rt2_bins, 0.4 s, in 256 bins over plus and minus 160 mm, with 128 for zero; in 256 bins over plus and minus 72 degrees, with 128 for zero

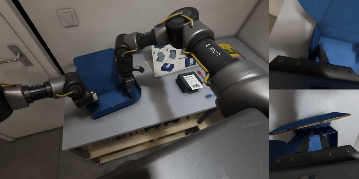R 555 -158 80, -3 0 -100, -100 -4 3, 35. L 572 74 41, 48 1 -88, 5 -100 1, 28. Base. Camera 115 -27 669, 56 -23 -80, -37 -93 0

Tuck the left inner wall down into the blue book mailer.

0 128 128 128 128 128 128 170 127 136 124 129 128 128 224 128 128 128
